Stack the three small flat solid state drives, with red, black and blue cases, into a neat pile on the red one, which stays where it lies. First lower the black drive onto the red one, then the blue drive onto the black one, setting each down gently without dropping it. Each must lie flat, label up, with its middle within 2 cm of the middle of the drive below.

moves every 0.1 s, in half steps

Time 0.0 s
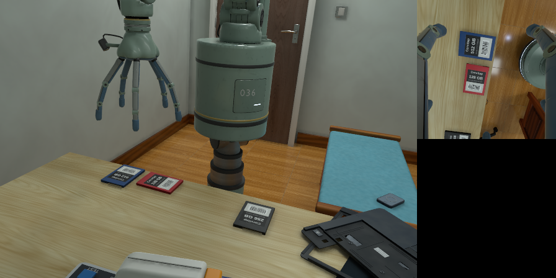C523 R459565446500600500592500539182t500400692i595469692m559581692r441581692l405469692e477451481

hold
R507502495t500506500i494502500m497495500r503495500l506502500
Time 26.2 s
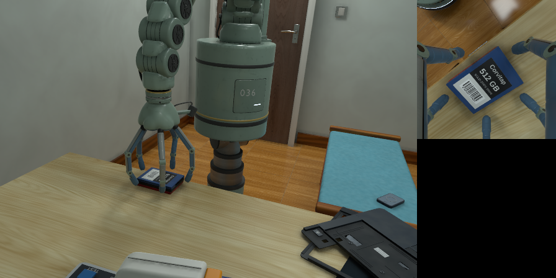C523 R473602433500600500460501408113t500437692i566478692m537551692r463551691l433478692e488481462

R502434504t500488500i511497500m507510500r493510500l489497500
R501410505i505498500l495498500
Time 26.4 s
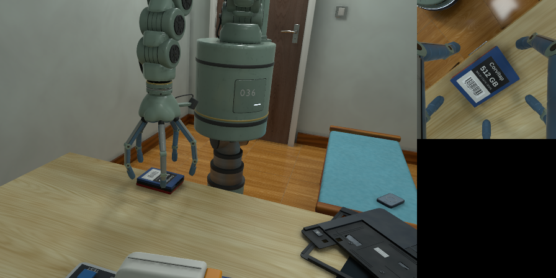C523 R473595433500600500460500408135t500426692i576475692m544560692r457560692l423475692e487475464

R505402512i499500500l501500500
R507404516i497501500l503501500
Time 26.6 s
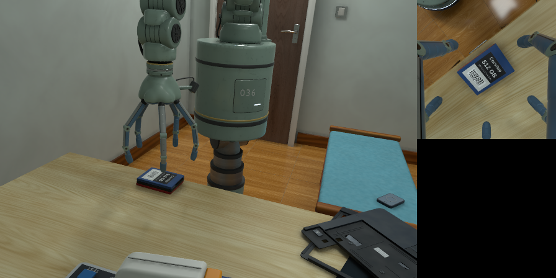C523 R474584434500600499460499408140t500423692i577475692m545562692r455562691l423475692e487466467

R505424512i496501500l504501500
R504450509l503501500
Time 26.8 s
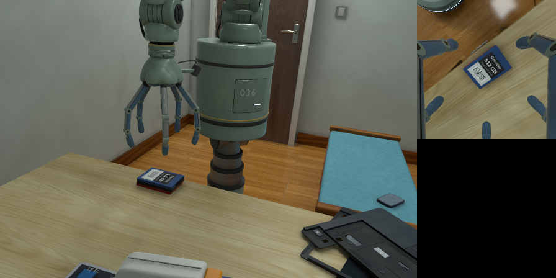C523 R474577435500600499460499408140t500423692i575476692m545562692r455562691l424475692e487459471

R502476504
hold
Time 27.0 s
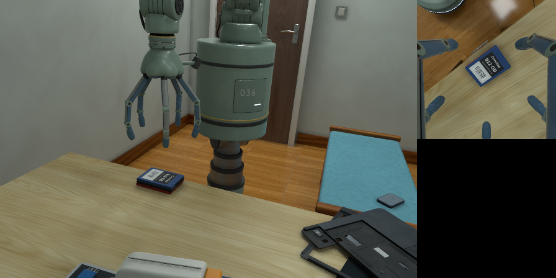C523 R475572436500600499460499408140t500423692i573476692m545562692r455562691l426476692e487456472

hold
R500500500500500500500
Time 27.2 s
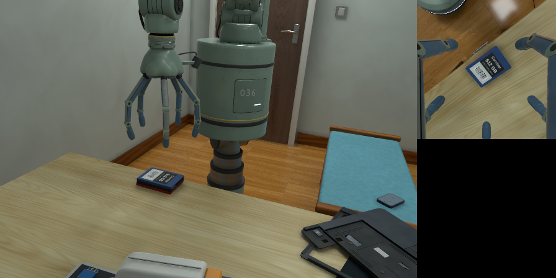C523 R475572436500600500460500408140t500423692i573476692m545562692r455562691l426476692e487457471

hold
R499500502
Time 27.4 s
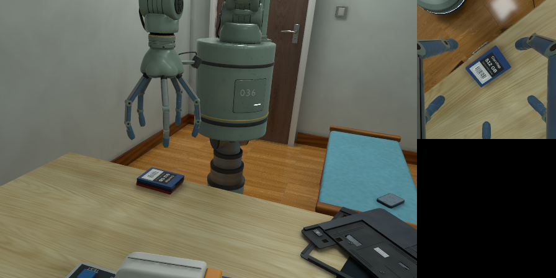C523 R475572436500600500460500408140t500423692i573476692m545562692r455562691l426476692e487457472

hold
hold
